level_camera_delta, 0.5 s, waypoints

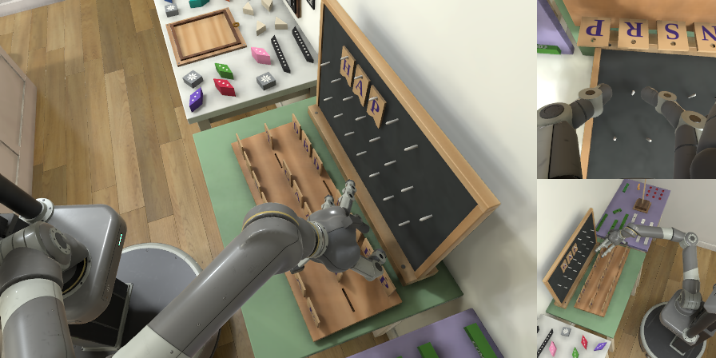R 147 671 260, 66 71 24, -35 0 94, 38, tips 0 -32 176, 30 122 159, 0 30 178, -30 120 161. Base. Camera 851, -7 85 53, 100 8 0

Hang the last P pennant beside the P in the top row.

R512564441497499507501t500500500i500503497m500500500r500504496 B500500500
